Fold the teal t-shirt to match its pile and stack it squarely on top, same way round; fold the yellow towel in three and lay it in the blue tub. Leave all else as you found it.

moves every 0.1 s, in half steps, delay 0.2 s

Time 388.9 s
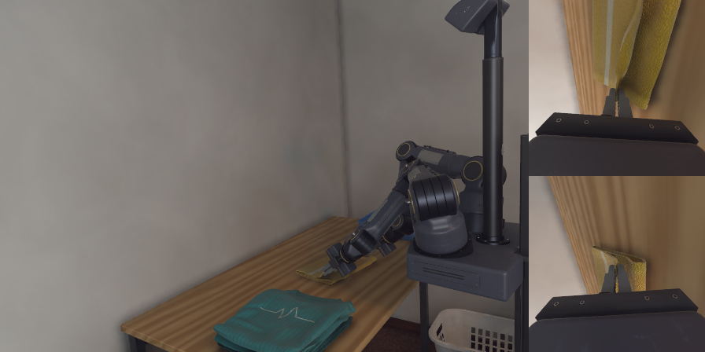C509 R594655659447564555545577454004e648556669 L545655615447564555545577454004e632567605

hold
hold
hold
L500498500
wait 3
R503498496 L501498494e494498501
R505498493 L503498492e490490503
R505498491500500502500 L505500491e490490503
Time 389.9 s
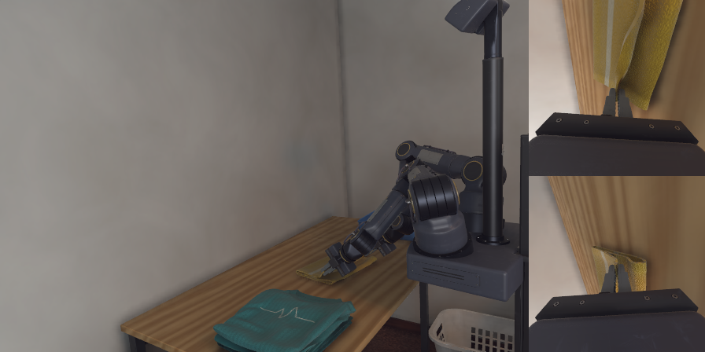C509 R594655659447564555545577454004e648556669 L545655616447564555545577454004e632567605

R505498493 L505500493e492488503
L503498494e492496501
Le496494501
R500498498
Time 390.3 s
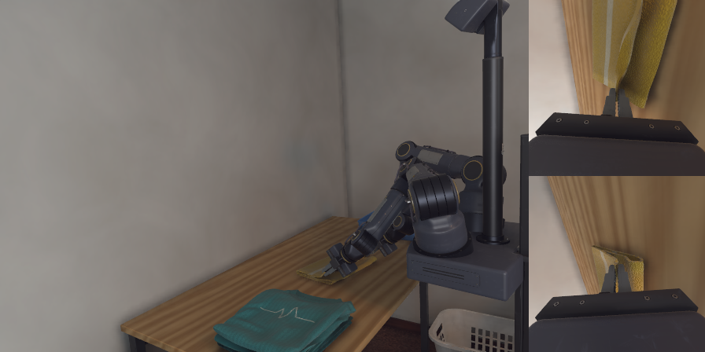C509 R595655658447564555544577454004e648556669 L546655615447564555545577454004e630564605

hold
hold
hold
R500494498502502500517 L502494498502500502517
R501488496502502498528 L502490498500500502528
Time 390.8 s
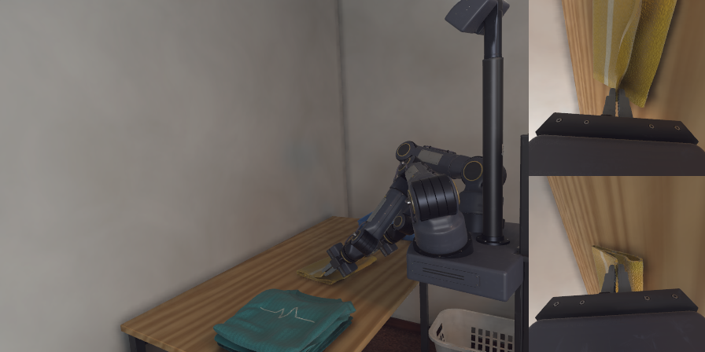C509 R595655658447564555544577454004e648556669 L546655614447564555545576454004e629564605

R505486491 L507488493
R510486487500500500524 L510488487500500500525
R514490484 L515490482
R515494482 L515494482
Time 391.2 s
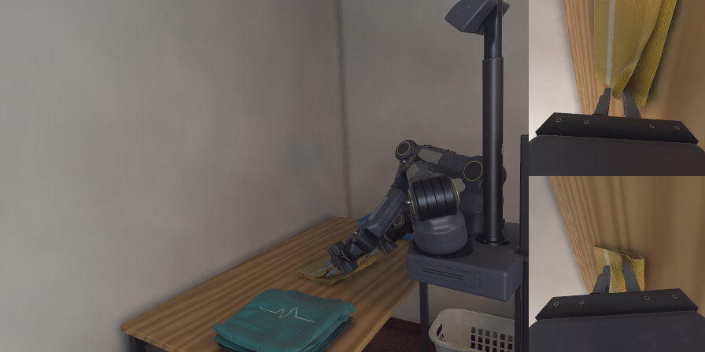C509 R596653657448564556545576454034e648554668 L547653613447564555544577453033e631563605

R517498480 L517496482
R515498482 L517498482
R515496482 L517498480
R515496480498500498500 L517496480498500498500
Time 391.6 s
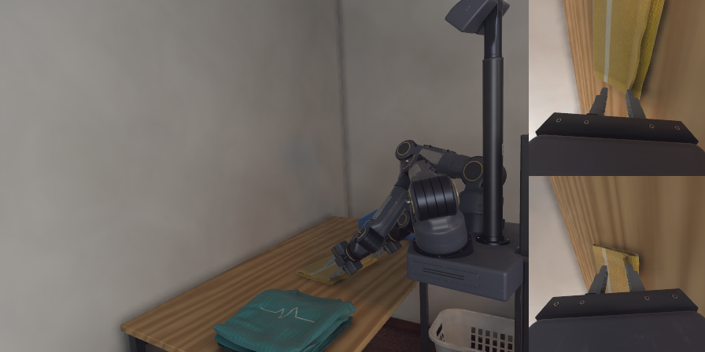C509 R600652653447564556544576453034e648555669 L551652610447564555544577453033e634562604

R517496480495500495500 L519496483497500495500
R515494480493500493500 L519494483493500493500
R515492480493500493500 L517494482493500493500
R513492478493500493500 L517492482493500493500
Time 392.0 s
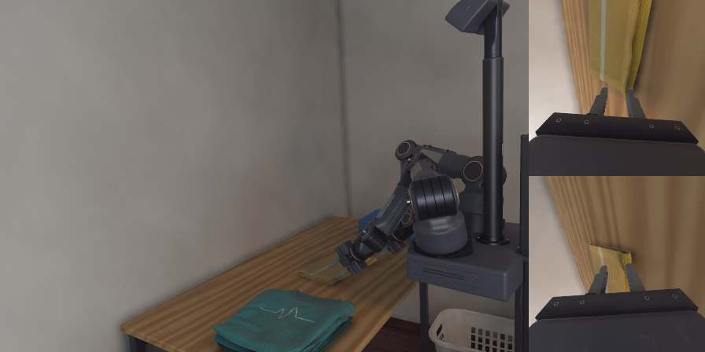C509 R603652650449568554547574451034e648554668 L554652607448567553546574451033e635560604

R511492483495500495500 L514494486495500495500
R508494487497500495500 L510494489497500495500
R505498493498500498500 L505498495498500498500
R501498496
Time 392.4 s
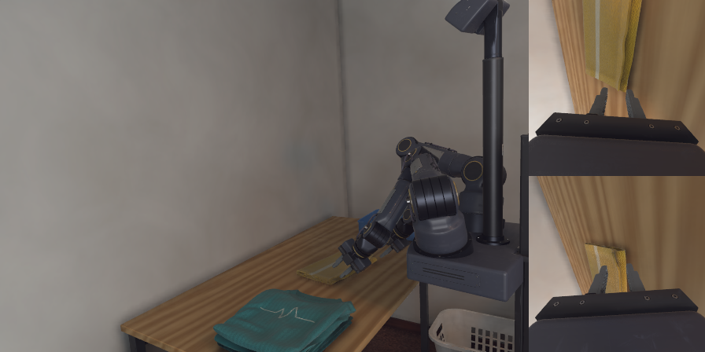C509 R605650647452572551550570448034e648551668 L557651604451571551549570448033e635555603

hold
hold
R500496498497500495519 L502494498495500495519
R499490496491500491500 L504490499491500491500
R495486495484500486500 L506486503486500484500
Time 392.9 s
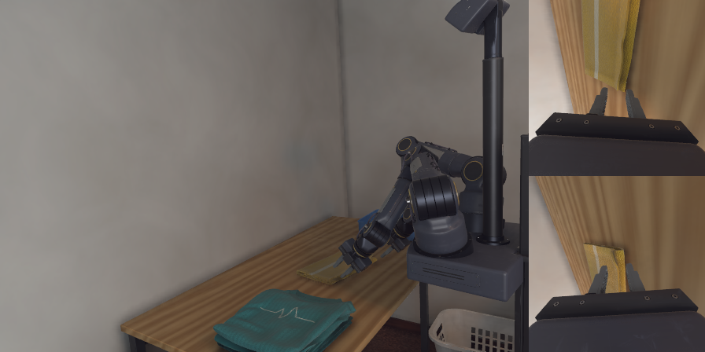C509 R605650646452572550550569448034e648550668 L557651604452572550550570448033e634553603

R493486495480500483500 L508486503481500481500
R490488497479500481500 L505488507479500479500
R488492496479500479500 L505494507477500478500
R484498498477500478500 L503500510477500478500
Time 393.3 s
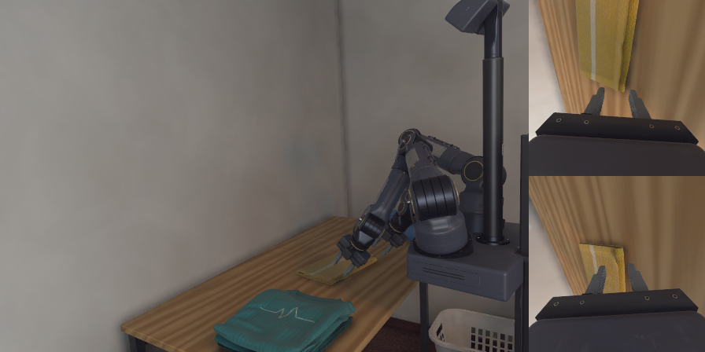C509 R604648646462583540558555440053e651539665 L559648605462583540558555440052e624536600

R482502499477498478500 L502504512477500478500
R479506503479500479500 L502510516477500476500
R475508504479500481500 L497512522479500479500
R477510505482500483500 L493512521482500483500
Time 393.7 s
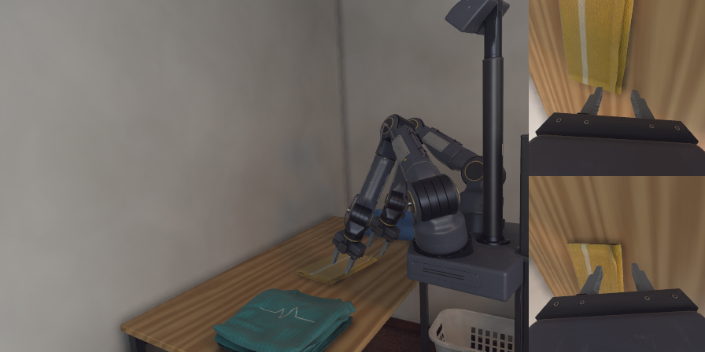C509 R601648646474593527565538434053e650530660 L559648608474593527564538433052e601521591

R483508506486500488500 L489506517488500488500e349502429
R494506501 L495500507e410508454
hold
hold
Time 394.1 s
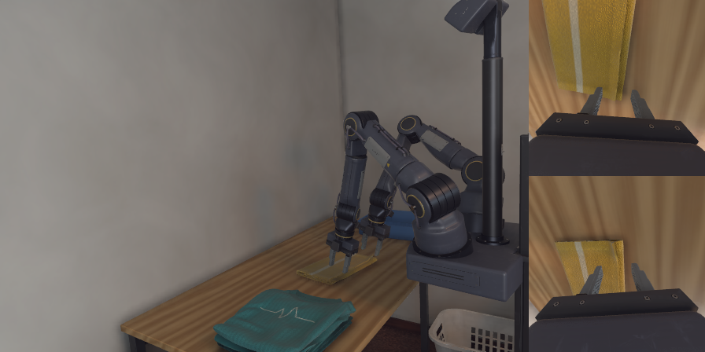C509 R596650648484597516568523430053e647530659 L557650612484597516568523430052e572519578

L504500499
hold
hold
L502500498
hold
